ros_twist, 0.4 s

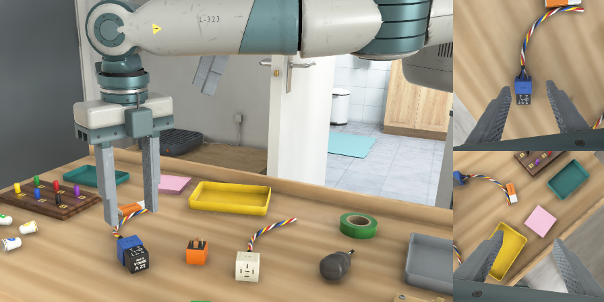R 651 -33 226, 35 -4 -94, -6 -100 2, 79. L 821 177 80, 0 -1 -100, -91 -41 0, 56. Camera 868 769 360, -30 -90 -31, -95 31 1

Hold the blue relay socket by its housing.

right_twist: {linear: {x: 0.000, y: 0.000, z: 0.000}, angular: {x: 0.00, y: 0.00, z: 0.00}}
right_gripper: {position: 0.079}
left_twist: {linear: {x: 0.019, y: 0.014, z: -0.117}, angular: {x: 0.01, y: 0.02, z: -0.19}}
left_gripper: {position: 0.056}
